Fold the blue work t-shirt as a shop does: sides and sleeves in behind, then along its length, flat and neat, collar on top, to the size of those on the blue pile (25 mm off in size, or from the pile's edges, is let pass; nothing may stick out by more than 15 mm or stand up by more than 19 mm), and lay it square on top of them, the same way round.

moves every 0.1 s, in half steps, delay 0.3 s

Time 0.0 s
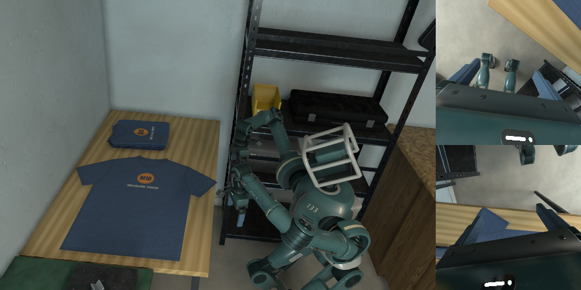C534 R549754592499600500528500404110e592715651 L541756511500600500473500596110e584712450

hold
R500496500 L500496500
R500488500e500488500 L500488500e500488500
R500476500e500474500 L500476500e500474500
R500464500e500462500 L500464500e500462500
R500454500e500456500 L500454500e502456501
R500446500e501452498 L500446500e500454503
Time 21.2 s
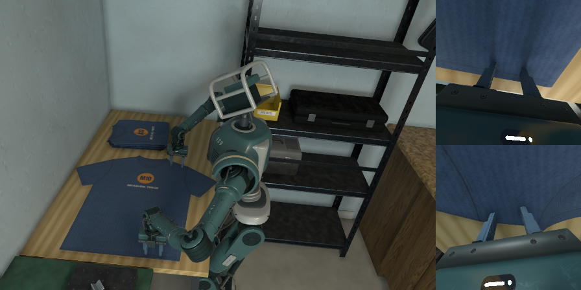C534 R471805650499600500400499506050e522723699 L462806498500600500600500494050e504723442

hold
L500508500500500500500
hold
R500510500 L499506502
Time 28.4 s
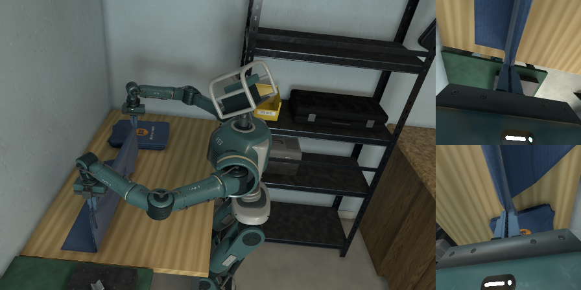C534 R411746655500600499400500506003e483707676 L402747501500600500600500494003e470706471

hold
hold
hold
hold
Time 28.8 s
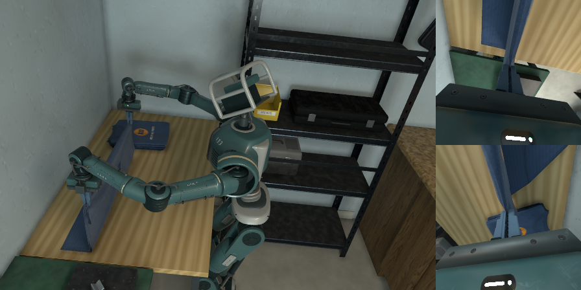C534 R408743655500600500400500506003e480705672 L399744502500600499600500494003e468704475

hold
hold
R500500500
hold
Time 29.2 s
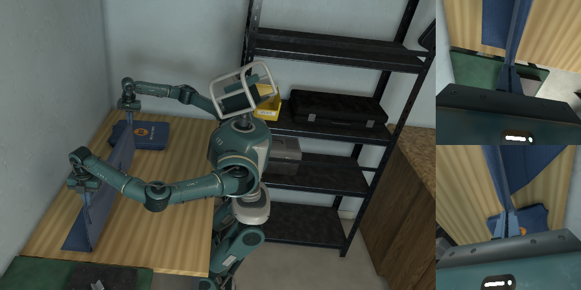C534 R408743655500600500400500506003e480705672 L399745502500600499600500494003e468704475

hold
hold
hold
hold
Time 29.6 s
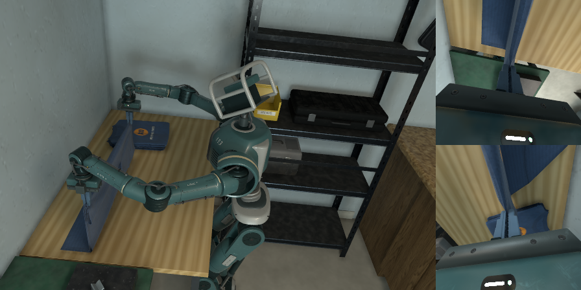C534 R408743655500600500400500506003e480705672 L399745502500600499600500494003e468704475

hold
hold
hold
hold
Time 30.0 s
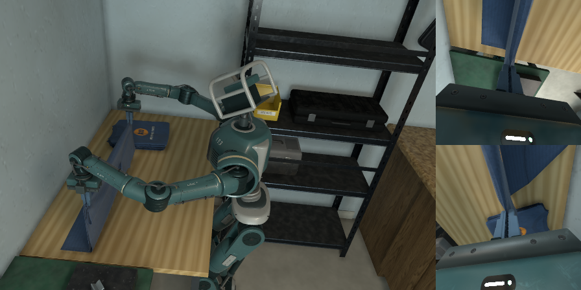C534 R408743655500600500400500506003e480705672 L399745502500600499600500494003e468704475

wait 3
R508508499 L508508499
R517516499 L517516499e514504478
R525524498 L524524497
R533530499 L530530496
R538536498e529514533 L538536496
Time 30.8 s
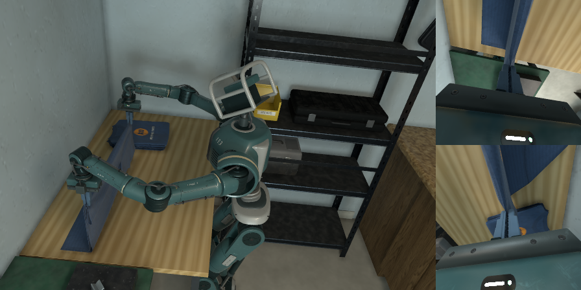C534 R409745655500600500400500506003e481706674 L400746502500600499600500494003e469705473

R542538497e532514533 L541538495
R545540497e535516533 L544540495
R545540497 L545540497
R545538497 L545538497
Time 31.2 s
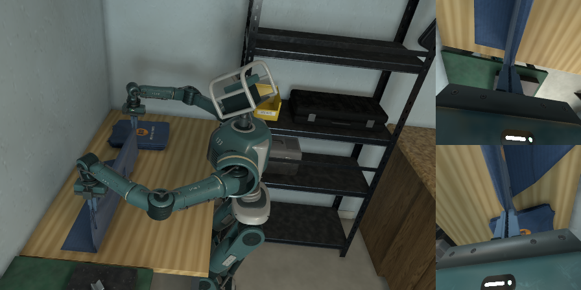C534 R416751655499600500400499506003e487710681 L407752501500600499600500494003e474708465

R545538497 L545538497
R545538497 L544538495
R547538498 L544540495
R545536497 L542538497
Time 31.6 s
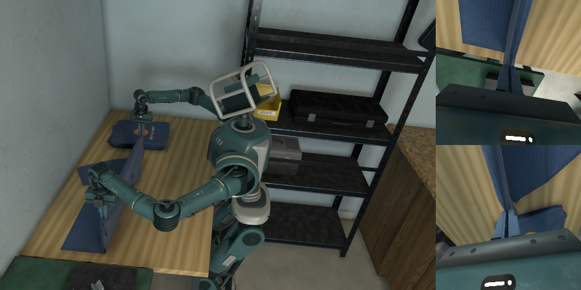C534 R426760654499600500400499506003e495713687 L417761500500600500600500494003e480712458

R545538497 L545538497
R542534497 L541534495
R538532498 L535532496
R528524498 L528526498
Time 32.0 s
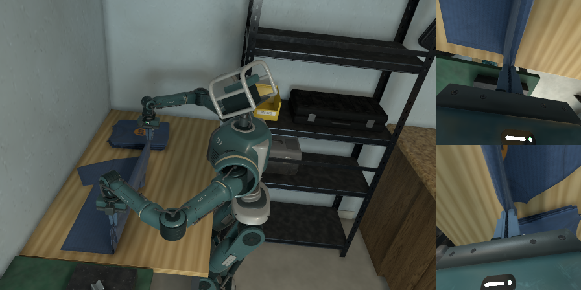C534 R435768654499600500400499506003e502716692 L426769500500600500600500494003e486715453

R521518500 L521518500
R511510499 L513510498
hold
hold
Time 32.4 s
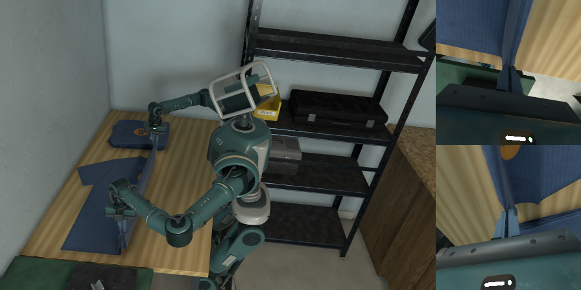C534 R442774653499600500400499506003e506717694 L433775499500600500600500493003e490717450

hold
hold
hold
hold
hold
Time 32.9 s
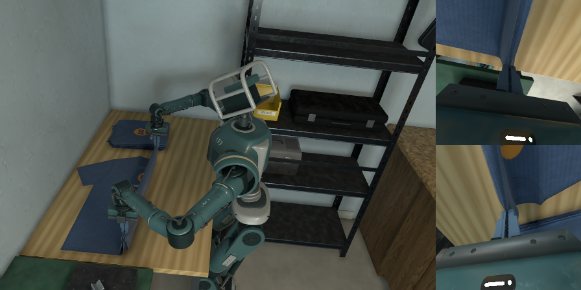C534 R443775653499600500400499506003e507717694 L434776499500600500600500494003e490717449

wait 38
R508506499 L506506500
R516512500 L514512499
R524520500 L523520498
R527524499 L528524498e515496489
R533528499 L532530496e520498486
R537530497 L535530496
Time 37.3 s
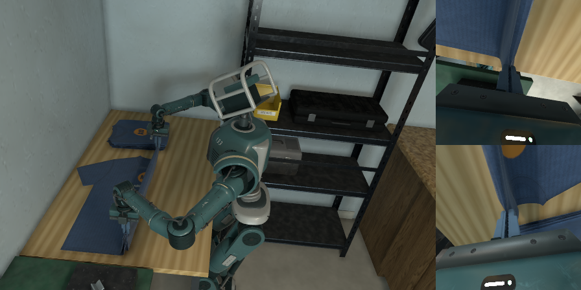C534 R446777653499600500400499506003e509718695 L437778499500600500600500493003e492718448

R538532496 L538532496
R537532497 L537532497
R537532497 L537532497
R538532496 L537534497
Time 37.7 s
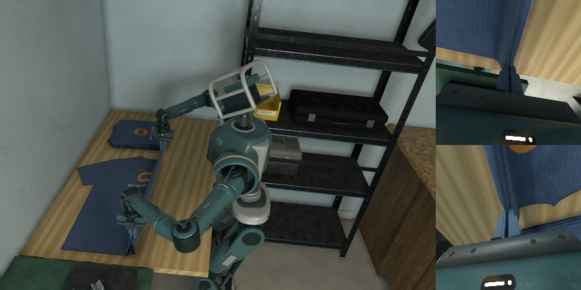C534 R454784652499600500400499506003e513719697 L445785499500600500600500494003e496718446

R539532497 L537534497
R537530497 L537532497
R537530497 L537530497499500502500
R538532498 L537532497
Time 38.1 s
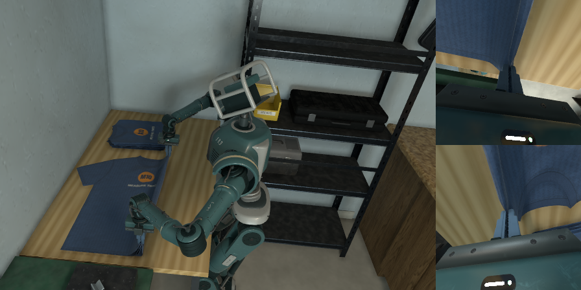C534 R462791652499600500400499506003e518720699 L453792498500600500600500493003e501720443

R539532497 L537532497
R538530496 L537530497
R537524497 L538526498
R534520497 L534522497
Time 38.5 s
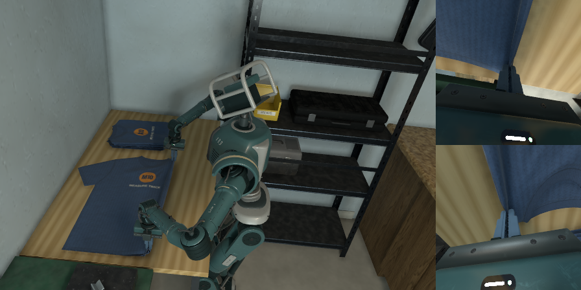C534 R469797651499600500400499506003e523720700 L460798498499600500600501493003e505721442

R530514496 L528516498
R521512497 L521512500
R511506499500500497500
L504502498
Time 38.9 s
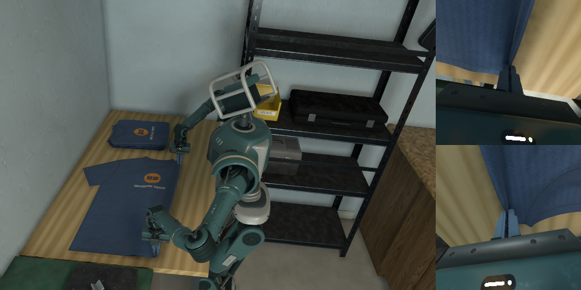C534 R476802650499600500400499506003e526720701 L467803498499600500600501494003e508721440

R500500500
hold
hold
L500500500
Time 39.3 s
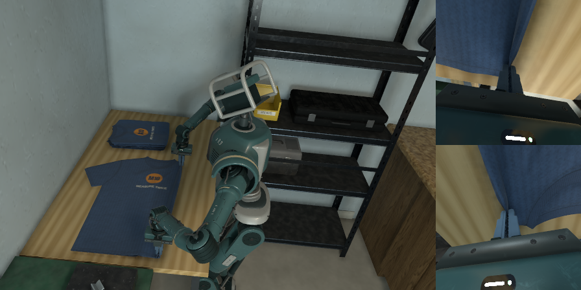C534 R477802650500600500400500506003e526720701 L468803498500600500600500494003e509721440

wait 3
R506500500500500500510 L506500500501500498510
R510500501500500500519 L508500499500500500519
R513500500 L511500499
R511500499500500500517 L511500499500500500518
R510500498 L511502499
R510500498500500500511 L511502499500500500511
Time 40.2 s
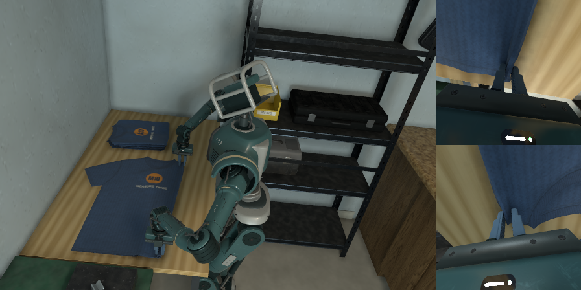C534 R479802650500600500400500506027e527720701 L470803497500600500600500494027e510721440

R511500499 L511500499
R511500499500500500509 L511500499500500500509
L508498499
R503496500 L503496500
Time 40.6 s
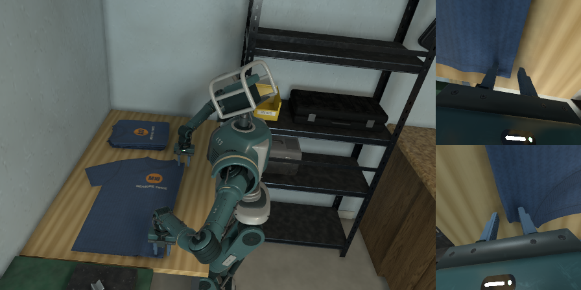C534 R481802650500600500400500506042e529719701 L472804497500600500600500494042e511721439

R500484500 L499484502
R497468500 L499470502
R493450499 L496450502
R490442499 L490440502
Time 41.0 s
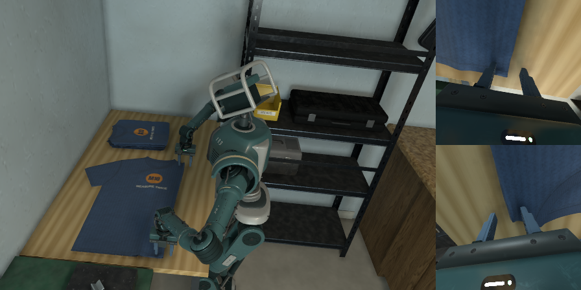C534 R482801650500600500400500506050e530719702 L473802497500600500600500494050e512720439

R493460499 L492458501
hold
R500498500
hold
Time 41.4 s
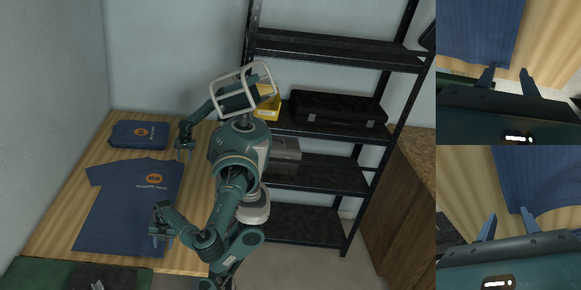C534 R481791650500600500400500506050e531716702 L472792498499600500600501494050e513717438

R497498500 L497498500
R484490500 L486488501
R470478501 L470476504
R455464503 L456462505
R444454504 L445454506
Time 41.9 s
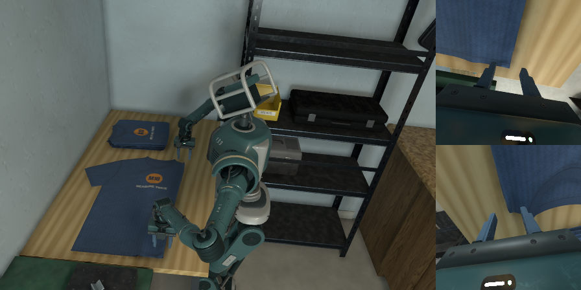C534 R480791650500600500400500506050e530716702 L471792497500600500600500494050e513717438

R431448504e457496492 L434448506e457492516
R424450506 L425450507501500498500
R414464508 L414462508
R407480507 L407476507
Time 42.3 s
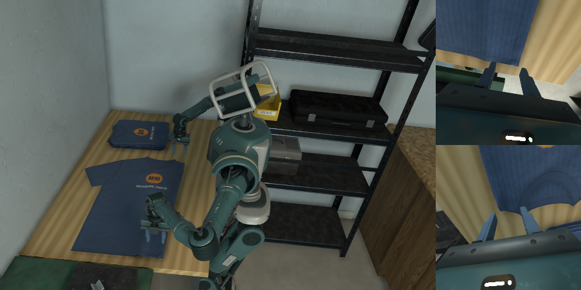C534 R468781650500600500400500506050e524716701 L459782498500600500600500493050e506717440

R401488508 L404484507
R404488507 L407486507
R413488507 L413488507
R421490506 L421488506e453496539
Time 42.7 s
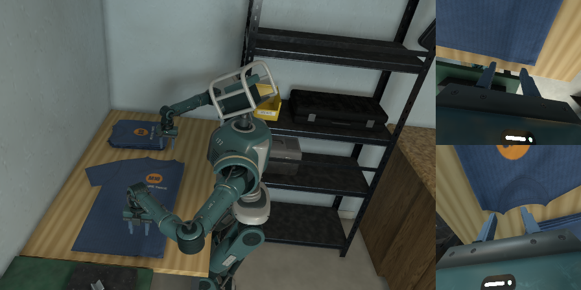C534 R452775652501600500400501506050e510717696 L443776500501600500600500494050e494717447

R437492506 L438490505e460490534
R452494504 L452494504e474494525
R475496502 L475496502
L492498501
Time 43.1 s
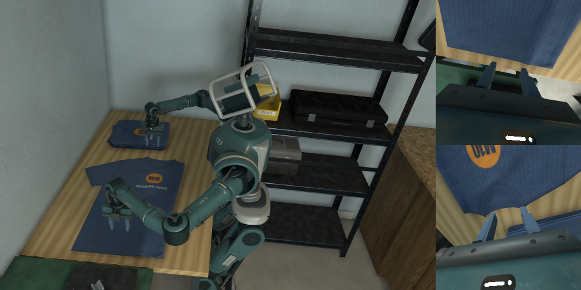C534 R434773653501600500400501506050e498718689 L425774501501600500600499494050e483716455

R500500500
hold
R499504502 L498502499
R492512501 L493512499
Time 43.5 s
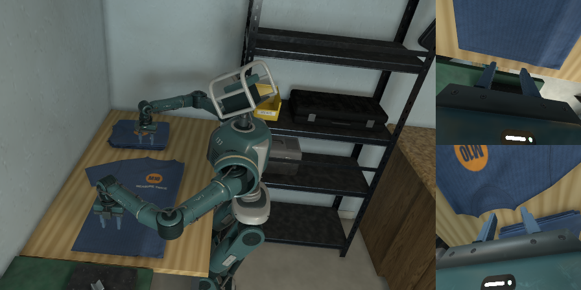C534 R429772653501600500400501506050e496718688 L420773501500600500600500494050e481716457

R483524501 L484526500
R473538501 L475540502
R466550503 L467548501
R461558503 L462556502
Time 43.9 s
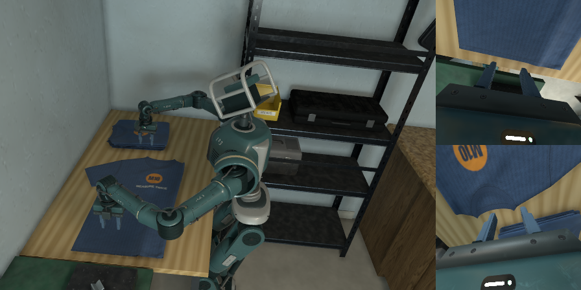C534 R428774653500600500400500506050e495719687 L419775501500600500600500494050e480717458

R458562503 L460562500
R456564502500500503500 L457564500
R458562503 L459564502
R470556504 L470556501
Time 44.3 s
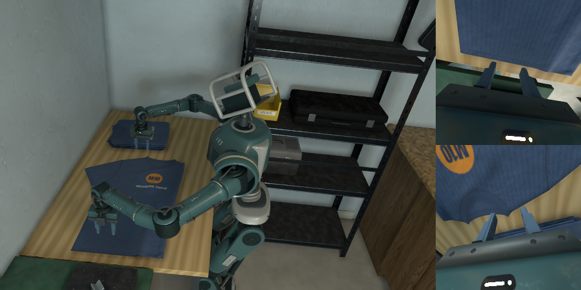C534 R421784653501600500400501506050e489724680 L412785501500600500600500494050e476722464

R485548503 L484548500
R494540500 L493538499
R497534500 L497534500
R497524500 L497524500
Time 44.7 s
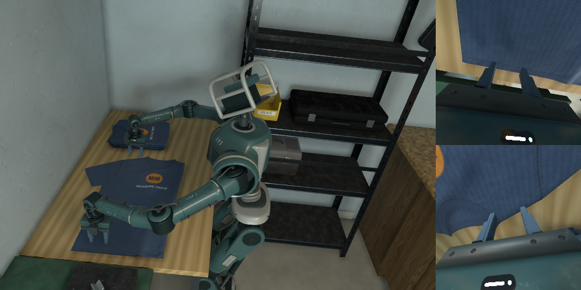C534 R413798654500600500400500506050e485729674 L405799501500600500600500493050e472728472

R500516500 L499518502
R500512500 L500510500
R500508500 L500508500
R500506500
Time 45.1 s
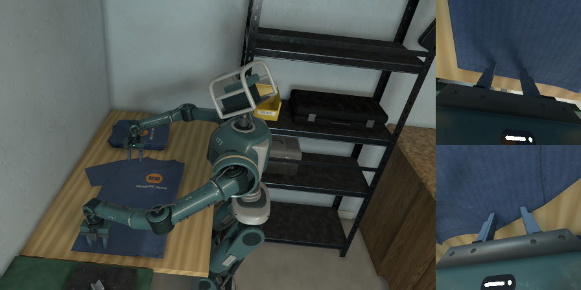C534 R413804654500600500400500506050e484731672 L404805501500600500600500493050e472731474

hold
hold
L500504500
R500504500 L500506500
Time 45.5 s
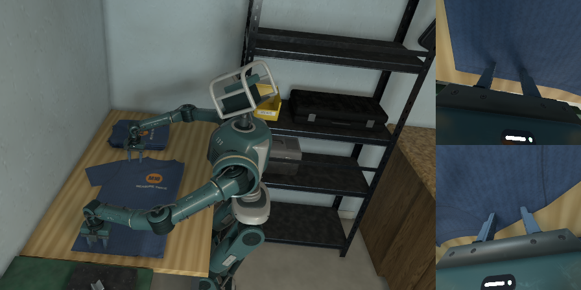C534 R413804654500600500400500506050e484732672 L404806501500600500600500494050e472731475

L500506500
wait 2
R503504500500500500493 L503504500500500500493
R506504500500500500490 L506504500500500500490
R507504501500500500490 L506504500500500500490
R507506501501500498490 L507504498500500500490
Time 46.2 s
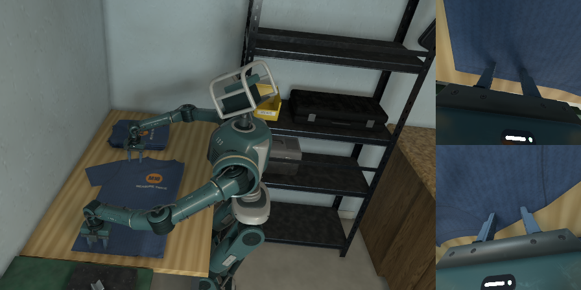C534 R413804654500600500400500506049e484732672 L404806501500600500600500494050e472731474

R507506501 L507506498
R508504499500500500494 L507504498498500499494
R508504499 L508504499
R508506499500500500493 L508504499500500500493e502494491
